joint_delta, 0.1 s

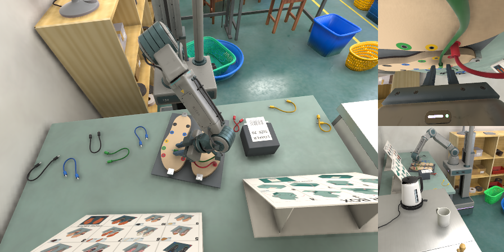R joints 6 47 33 95 -55 93 -22, 532 -4 853, -25 -72 -65, 94 -33 0, 26. Torso joints 424. Camera 884 64 1516, -57 -2 -82, 8 99 -8

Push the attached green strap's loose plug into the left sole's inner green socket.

R501504498503497494503500
